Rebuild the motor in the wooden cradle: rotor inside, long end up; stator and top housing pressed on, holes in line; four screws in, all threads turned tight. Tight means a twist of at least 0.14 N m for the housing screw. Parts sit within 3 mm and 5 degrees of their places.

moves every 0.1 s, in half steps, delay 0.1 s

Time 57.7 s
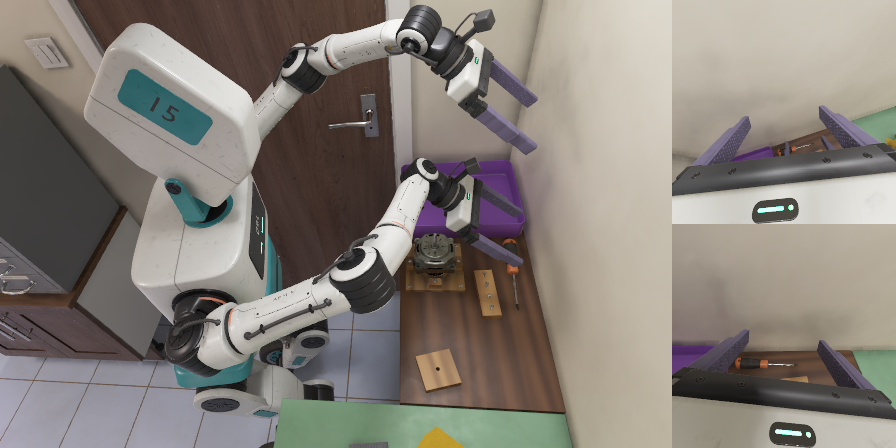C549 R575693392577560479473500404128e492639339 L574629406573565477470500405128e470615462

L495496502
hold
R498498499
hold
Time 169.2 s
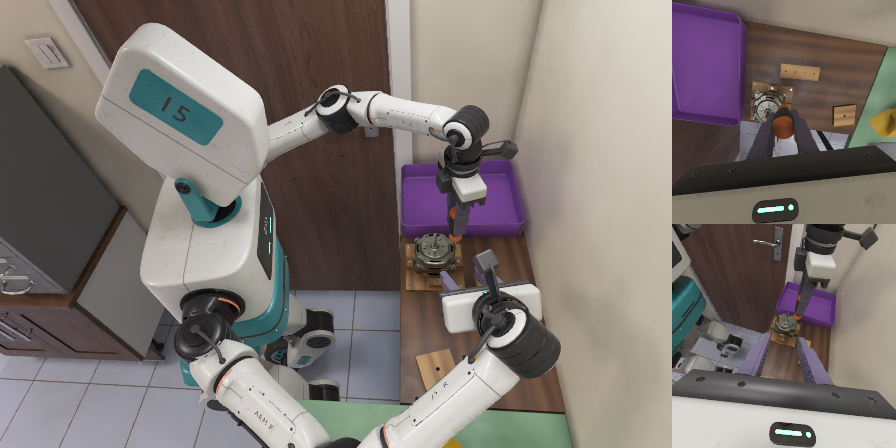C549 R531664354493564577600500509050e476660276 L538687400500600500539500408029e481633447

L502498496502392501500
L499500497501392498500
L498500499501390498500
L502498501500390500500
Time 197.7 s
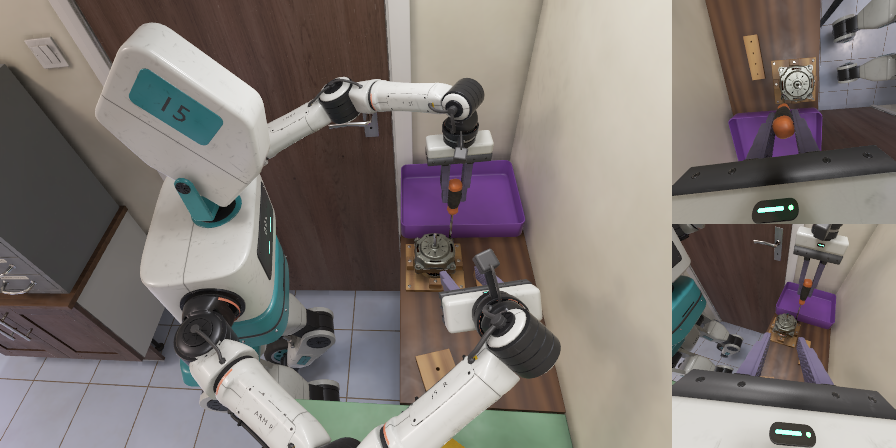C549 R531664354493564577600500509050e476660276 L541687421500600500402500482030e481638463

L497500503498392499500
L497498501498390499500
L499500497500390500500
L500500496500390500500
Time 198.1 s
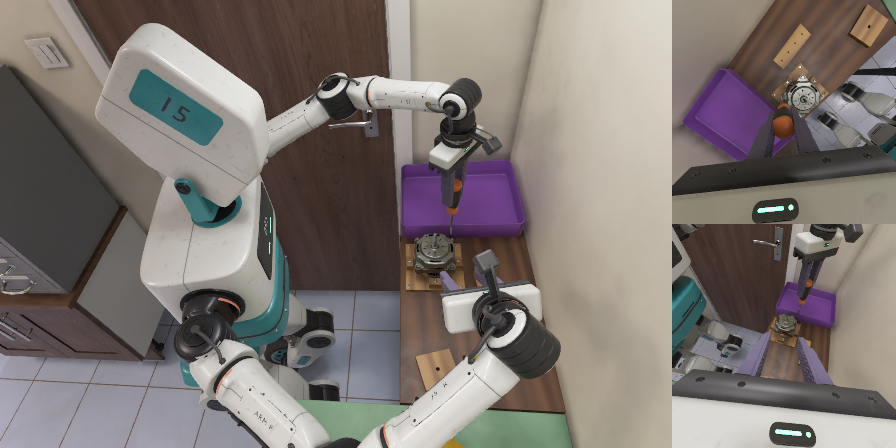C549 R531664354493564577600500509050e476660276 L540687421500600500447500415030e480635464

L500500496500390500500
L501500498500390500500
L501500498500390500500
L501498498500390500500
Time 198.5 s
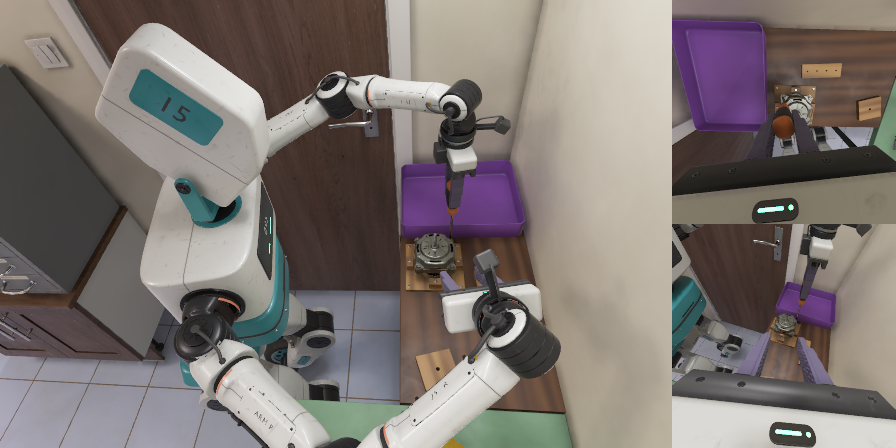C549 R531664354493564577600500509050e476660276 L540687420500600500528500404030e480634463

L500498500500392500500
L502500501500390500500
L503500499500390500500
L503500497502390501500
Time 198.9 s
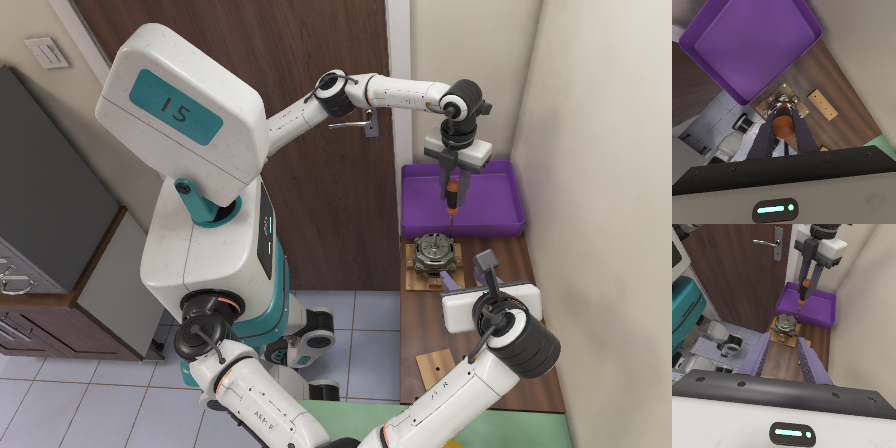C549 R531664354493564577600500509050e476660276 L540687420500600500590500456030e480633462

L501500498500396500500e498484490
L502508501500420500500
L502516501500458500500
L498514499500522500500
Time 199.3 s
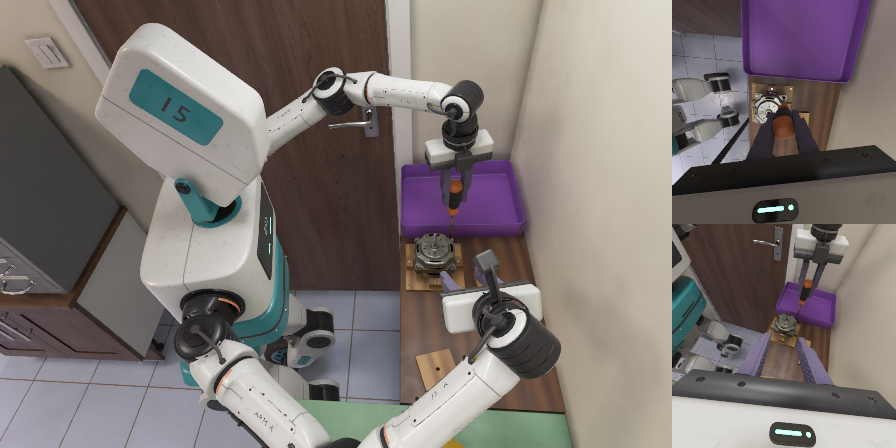C549 R531664354493564577600500509050e476660276 L541688420500600500598500522030e479631461

L496508498500580500500
L500508500499606502500
L499508502499612502500
L496508500500612500500
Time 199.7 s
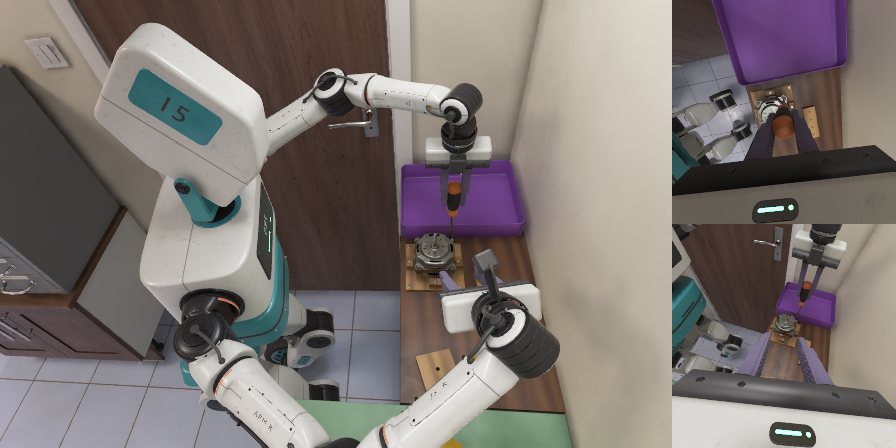C549 R531664354493564577600500509050e476660276 L541688420500600500594500465030e480633462

L497508501500612500500
L499508502499612502500
L499508502499612502500
L500508500499614502500
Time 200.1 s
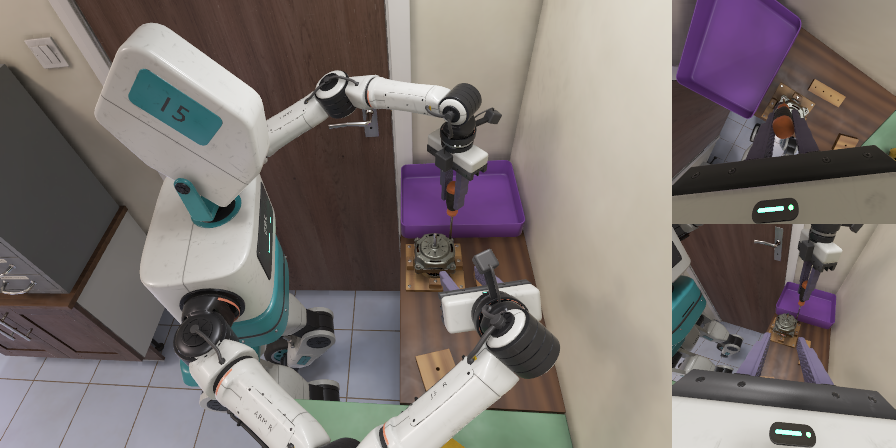C549 R531664354493564577600500509050e476660276 L540688420500600501537501407030e480635464

L501508503499614502500
L502508501499612502500
L500508504497612501500
L501508503497612501500
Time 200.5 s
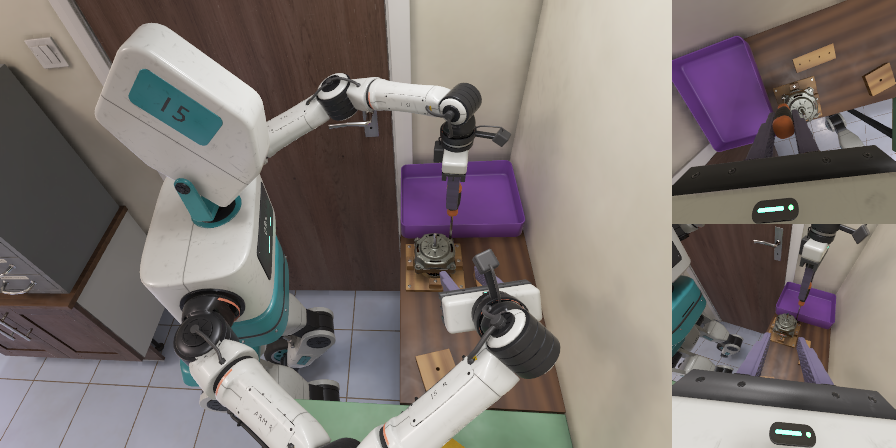C549 R531664354493564577600500509050e476660276 L540688421500600501456501410030e481637464

L502508501499612502500
L502506501499612502500
L503506499499614502500
L503506499499614502500
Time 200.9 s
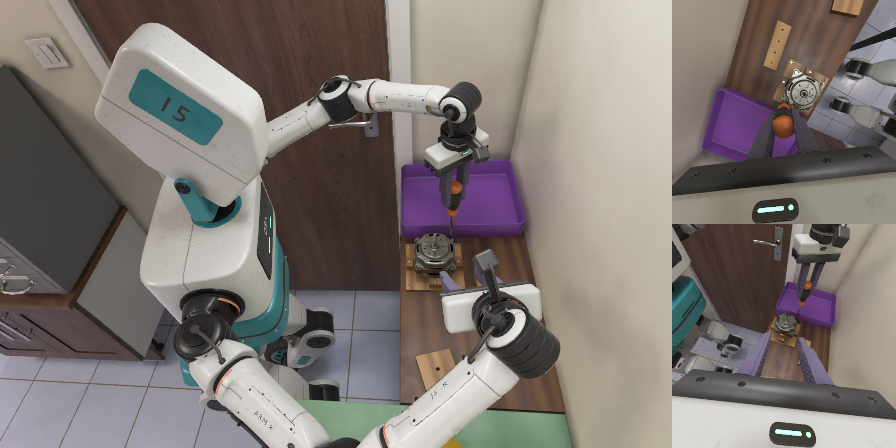C549 R531664354493564577600500509050e476660276 L541688421500600500404500473030e481638464

L503506499499612502500
L501506498499612502500
L501506498499612502500
L501506498499612502500
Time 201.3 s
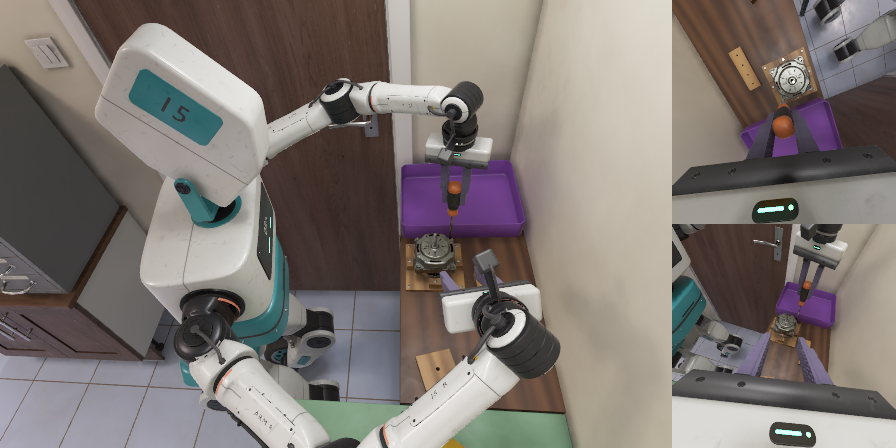C549 R531664354493564577600500509050e476660276 L541688421500600500416500554030e482640463

L501506498499604502500
L501506498499566502500
L496506498500526500500
hold
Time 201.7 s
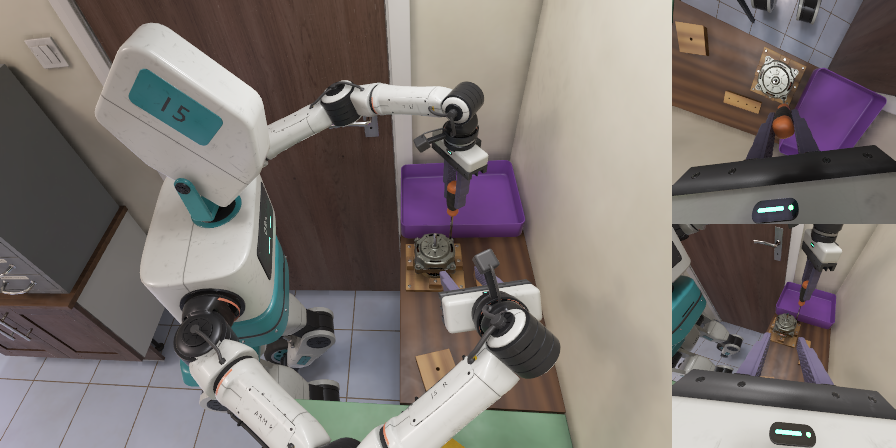C549 R531664354493564577600500509050e476660276 L541688421500600500460500592030e482640463

L500506500499502502500
hold
hold
L500498500499498502500
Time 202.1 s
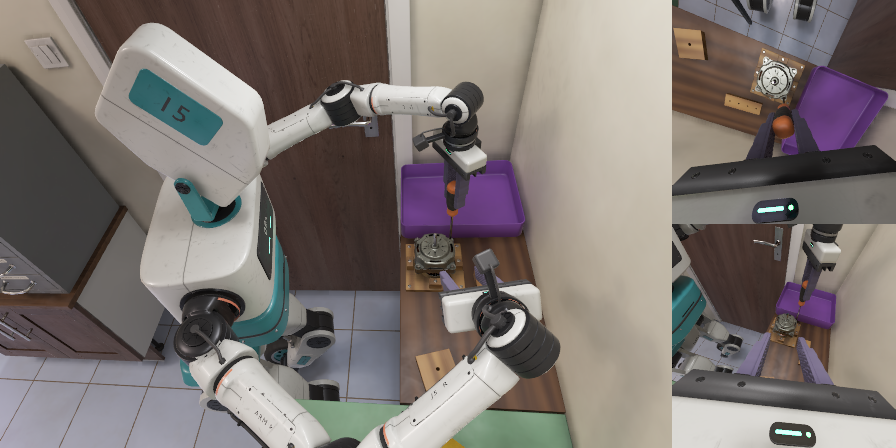C549 R531664354493564577600500509050e476660276 L541688421501600500461500592030e482640463

L500490500499488502500
L498488499500450500500
L497492501500410500500e495486502
L499498502500394500500
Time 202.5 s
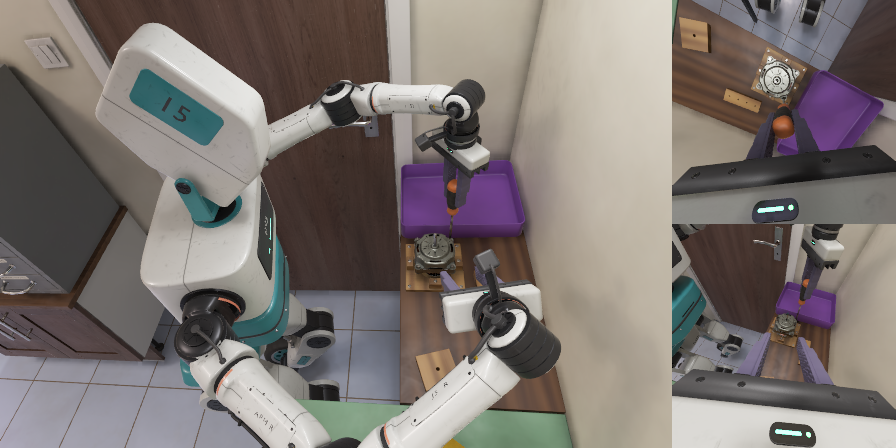C549 R531664354493564577600500509050e476660276 L541687421500600500438500578030e482639462

L499500502500392500500
L497500501500390500500
L497500501500390500500
L496500498501390498500
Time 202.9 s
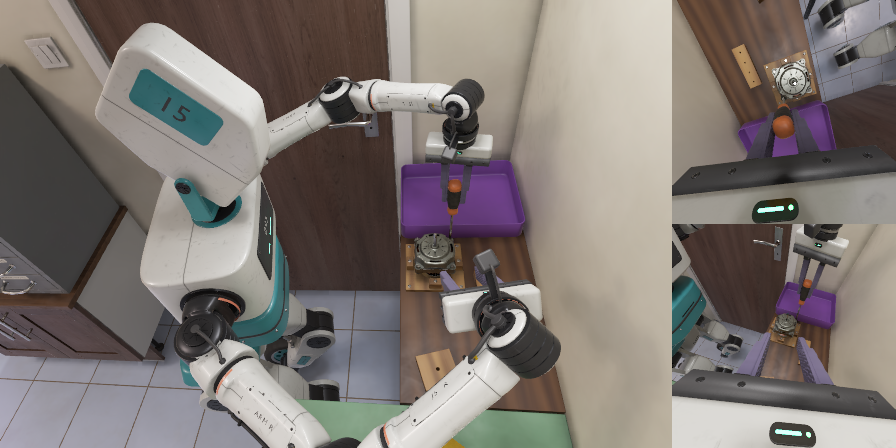C549 R531664354493564577600500509050e476660276 L541687421500600500400500506030e481637463

L496500498501390498500
L500498500500390500500
L499498497500390500500
L499500497500392500500
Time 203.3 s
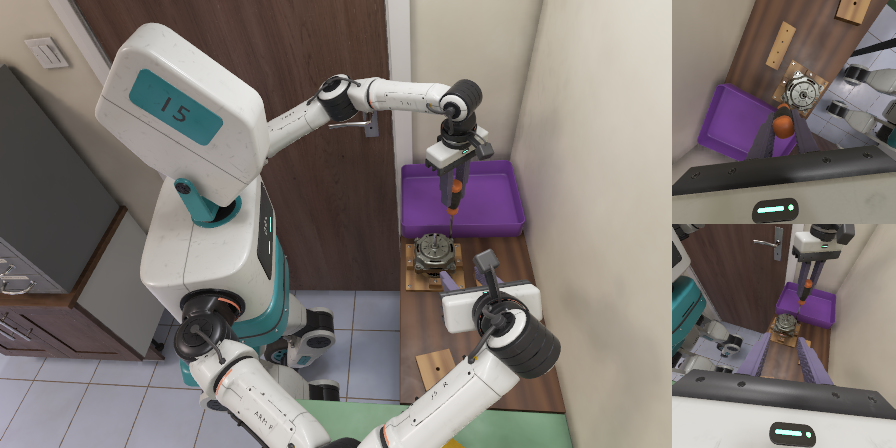C549 R531664354493564577600500509050e476660276 L540687421500600500429500430030e481636463

L500500500500392500500
L500500500500390500500
L497500497501390498500
L498498495501390498500
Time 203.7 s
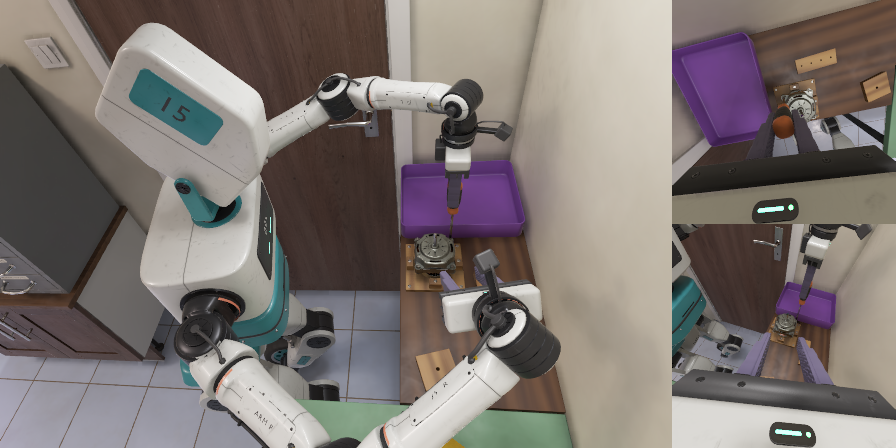C549 R531664354493564577600500509050e476660276 L540687421500600500504500400030e480635463

L503498499500390500500e493486497
L501500498500390500500
L503500499500390500500
L503500499500390500500
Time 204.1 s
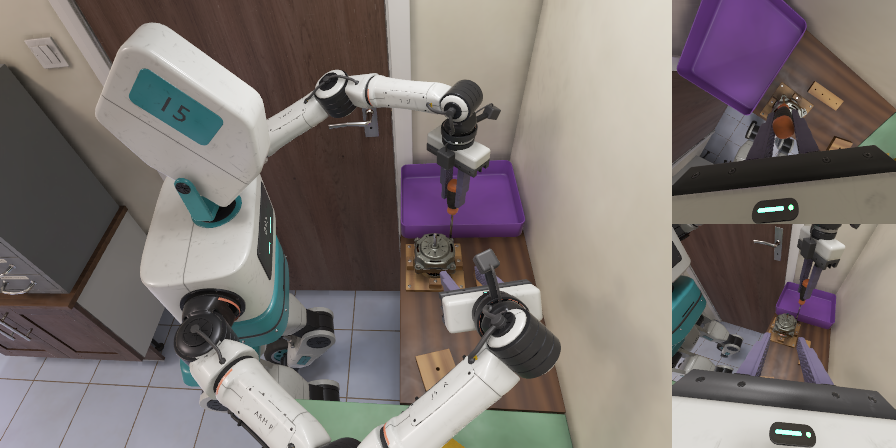C549 R531664354493564577600500509050e476660276 L540687420500600500577500436030e480633462

L503498499500390500500
L502498501500392500500
L502502501500396500500
L500510500500420500500
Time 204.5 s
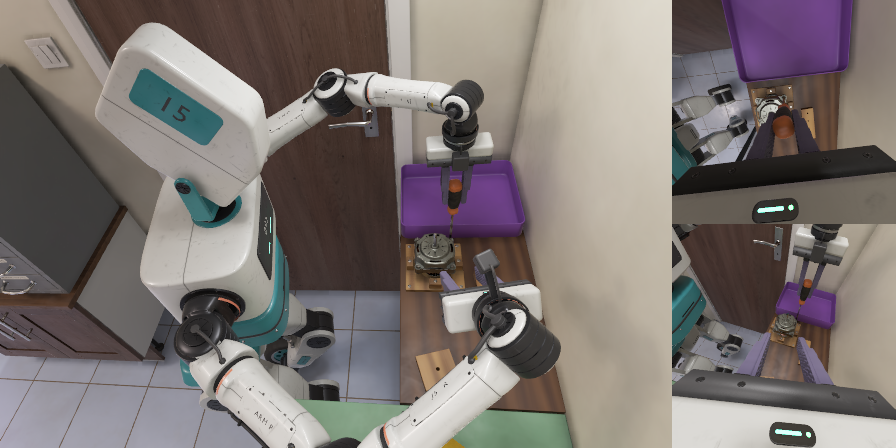C549 R531664354493564577600500509050e476660276 L541687420500600500599500513030e479631461

L500516500500458500500
L500512500500522500500
L496508498500580500500
L500508500499606502500
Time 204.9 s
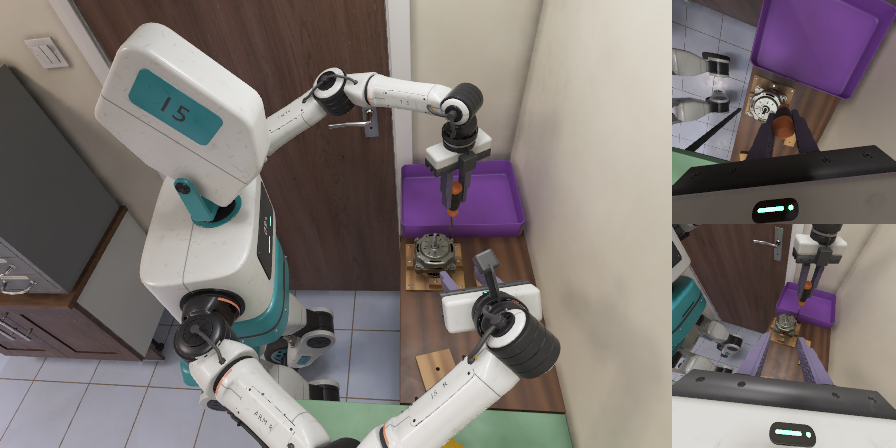C549 R531664354493564577600500509050e476660276 L541688420501600500597499523030e479632462

L499508502499612502500
L496508500500612500500
L497508501500612500500
L499508502499612502500
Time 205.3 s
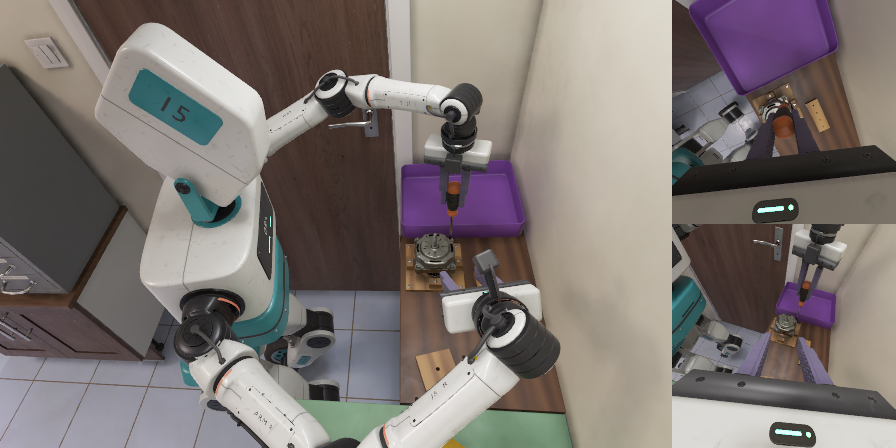C549 R531664354493564577600500509050e476660276 L540688420501600501583500444030e480634463

L499508502499612502500
L502508501499612502500
L502508501499612502500
L498508499500612500500
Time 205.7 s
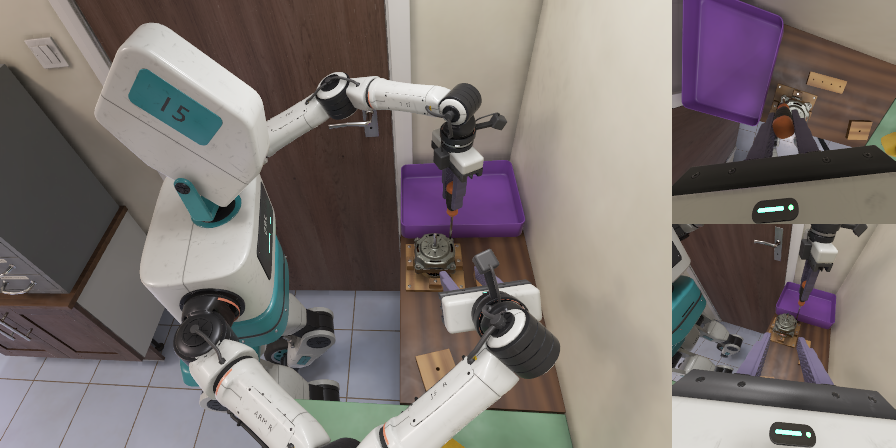C549 R531664354493564577600500509050e476660276 L540688421500600501514501401030e481636463

L501508503497612501500
L500508504497614501500
L502508501499614502500
L503508499499612502500
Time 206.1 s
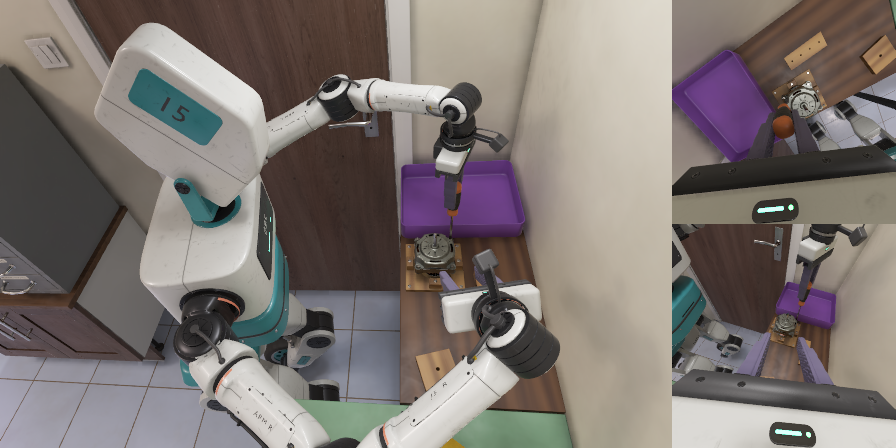C549 R531664354493564577600500509050e476660276 L540688421501600501435501424030e481638464

L502508501499612502500e502504501
L503508499499612502500
L503508499499612502500
L501506498499612502500
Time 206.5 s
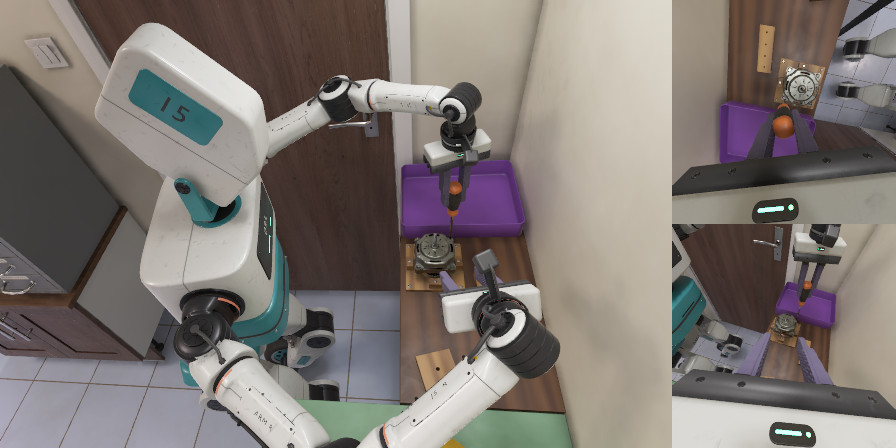C549 R531664354493564577600500509050e476660276 L541688421500600501400500496030e481638464

L501506498499612502500
L501506498499612502500
L501506498499606502500
L501506498499566502500
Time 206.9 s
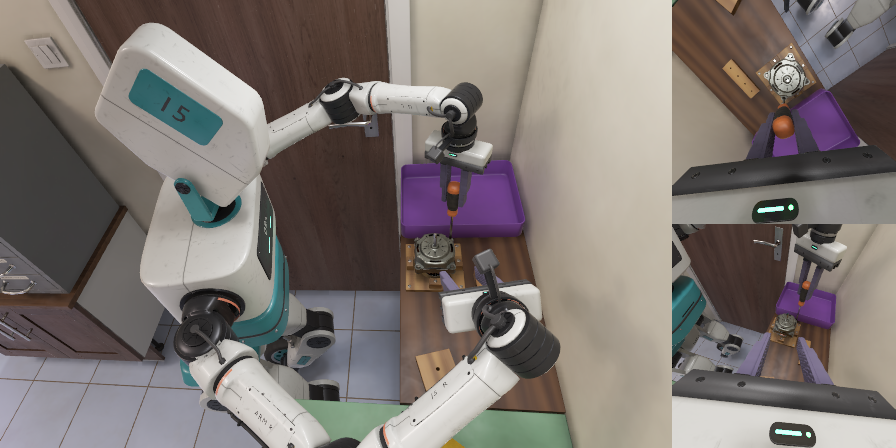C549 R531664354493564577600500509050e476660276 L541689421501600501430500571030e482640464

L500506500499524502500
L500506500499506502500
hold
hold
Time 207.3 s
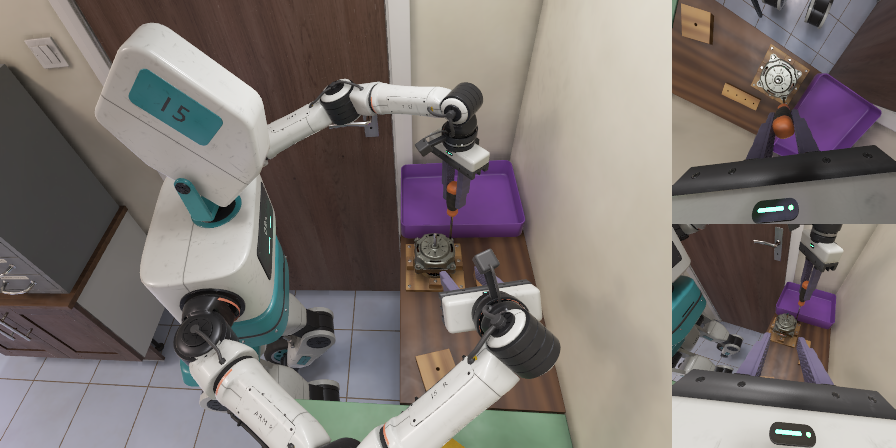C549 R531664354493564577600500509050e476660276 L541689421501600500445500583030e482640463

L500498500499498502500
L500490500499488502500
L496488498500454500500
L497492501500420500500
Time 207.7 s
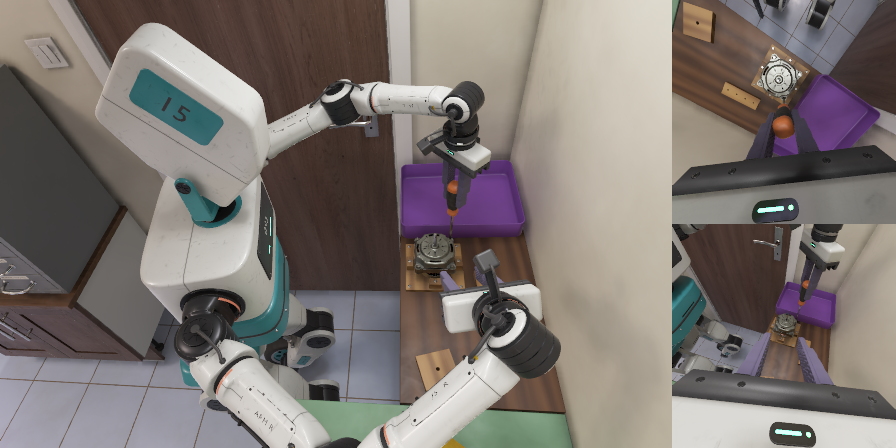C549 R531664354493564577600500509050e476660276 L541687421500600500438500578030e482639463

L499498502500404500500
L499500502500402500500
L497500501500402500500
L498498499500400500500
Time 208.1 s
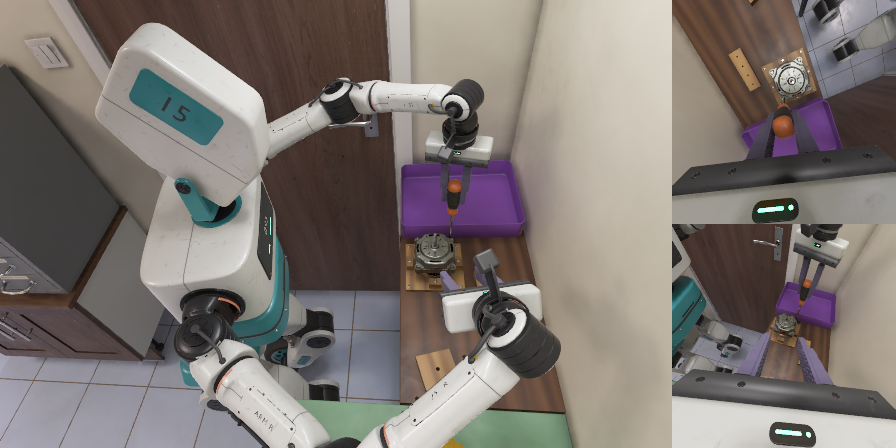C549 R531664354493564577600500509050e476660276 L541687421500600500402500518030e481638463

L500500500500400500500
L496500498501402498500e496488505
L496500498501402498500
L499498497500400500500
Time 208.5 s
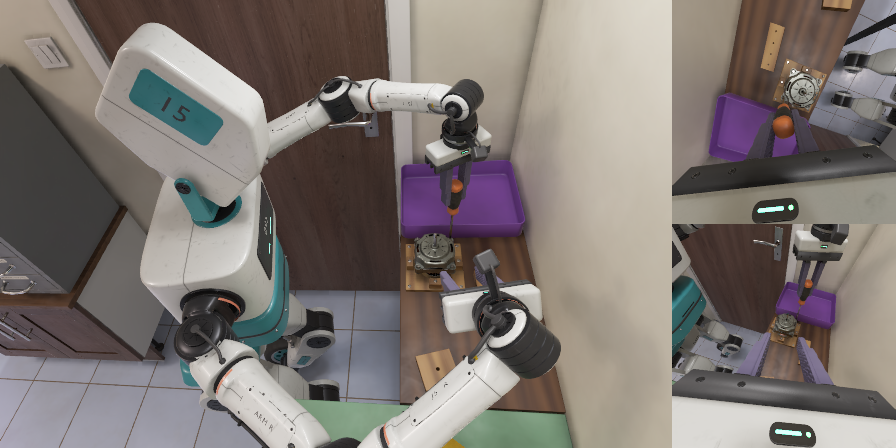C549 R531664354493564577600500509050e476660276 L540687421500600501416501445030e481636463

L498500499498400499500
L500500500500400500500
L500500500500400500500
L500500496500402500500
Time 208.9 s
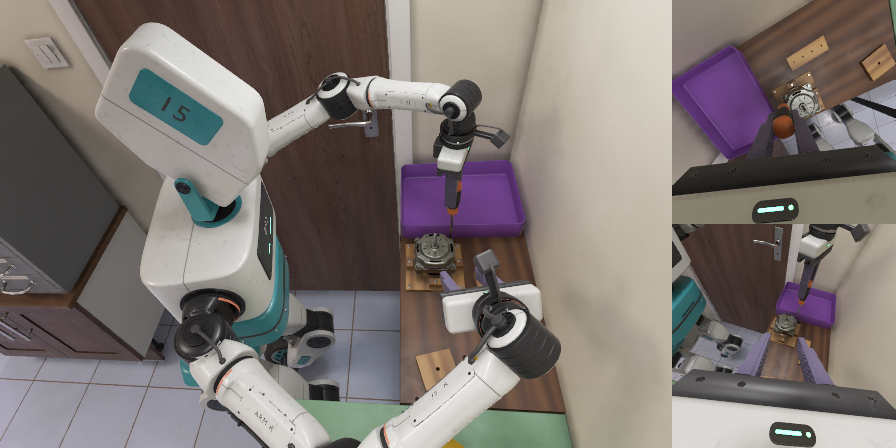C549 R531664354493564577600500509050e476660276 L540687421500600500477500403030e480635463

L501500498500402500500
L500500500500406500500
L500508500500426500500
L501516498500458500500
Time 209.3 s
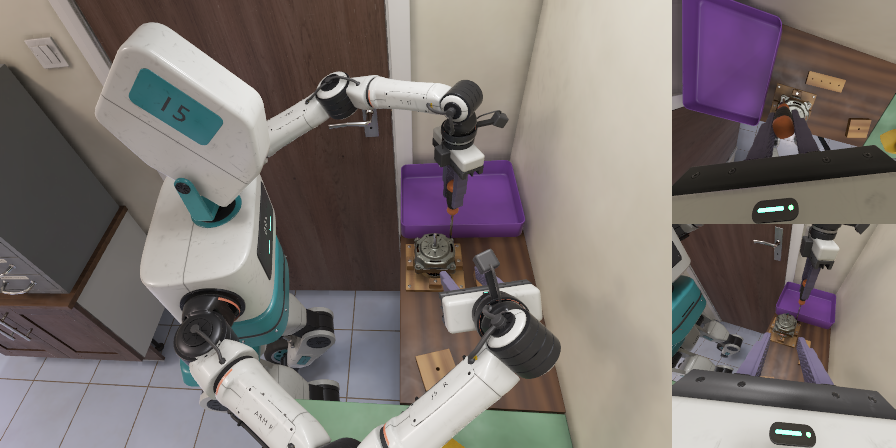C549 R531664354493564577600500509050e476660276 L540687420500600500547500412030e480635463

L500512500500518500500
L498508499500574500500
L498508499500598500500
L502508501499604502500
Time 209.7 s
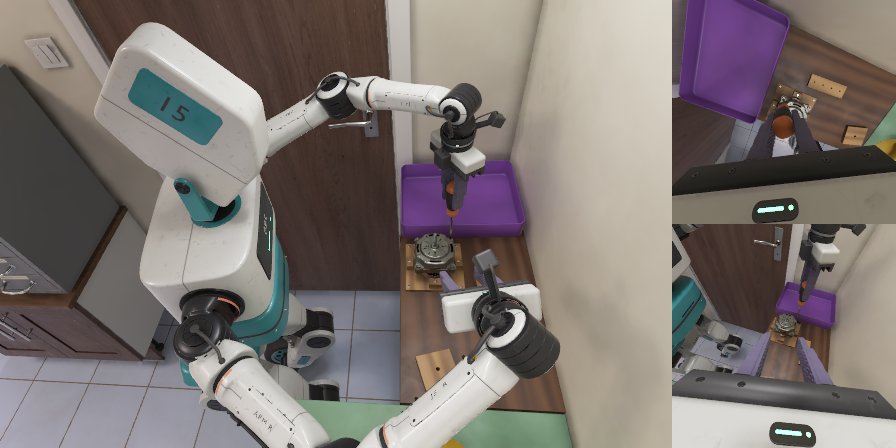C549 R531664354493564577600500509050e476660276 L540689420500600501524501403029e481636464

L502508501499604502500
L501508503497604501500
L501508503497604501500
L503506499499604502500
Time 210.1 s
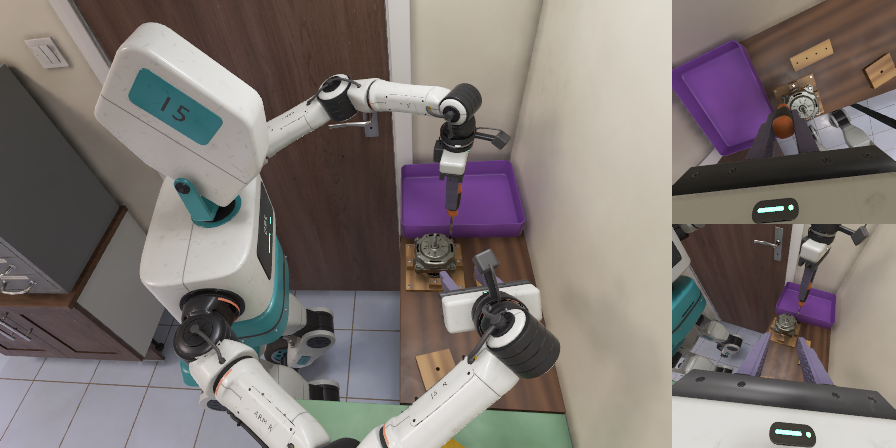C549 R531664354493564577600500509050e476660276 L540689421500600500450500414029e481638464

L500506500500604500500
L499506497500604500500e501502503
L501506503497604501500
L504506500498596504500
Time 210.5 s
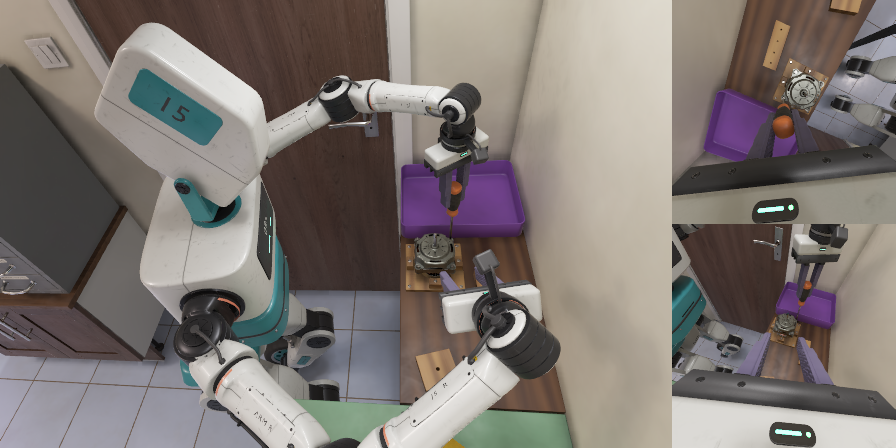C549 R531664354493564577600500509050e476660276 L540689421501600501404501473029e481638465

L501506498499560502500
L499506497500524500500
hold
hold
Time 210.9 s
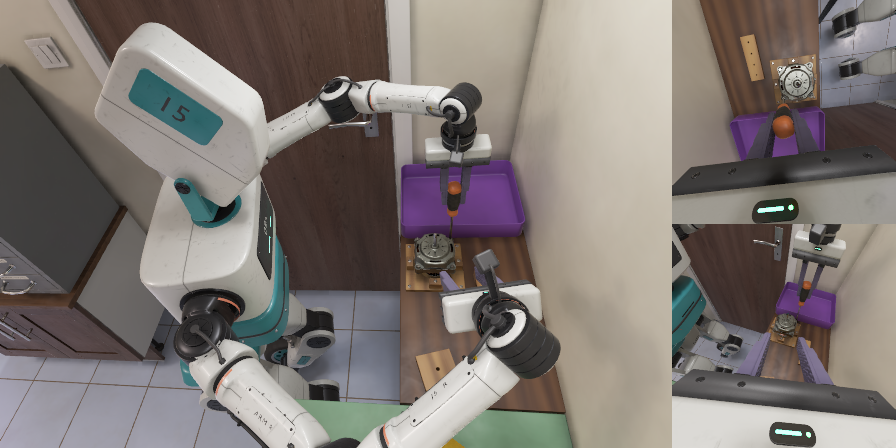C549 R531664354493564577600500509050e476660276 L541689421501600501400501509030e481639464

L501508498499514502500
L501508498499528502500
L501508498499532502500
L501508498499532502500
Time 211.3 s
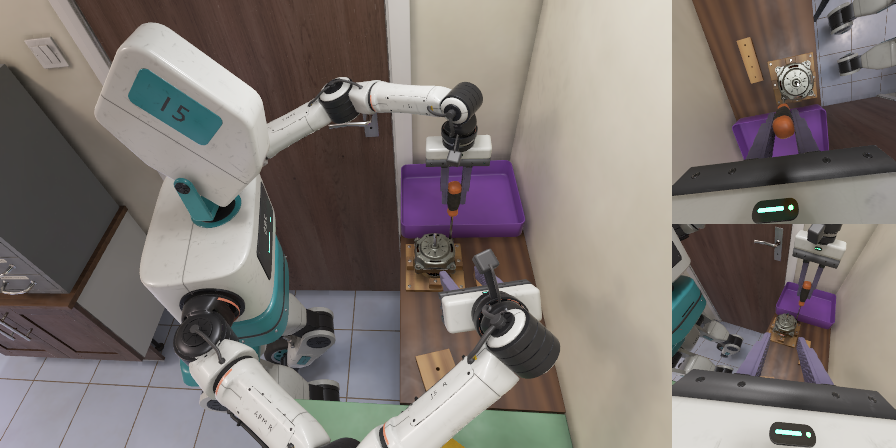C549 R531664354493564577600500509050e476660276 L541689421500600501402500520029e482639464

L501508498499534502500
L497508497500534500500
L497508497500534500500
L501508498499536502500
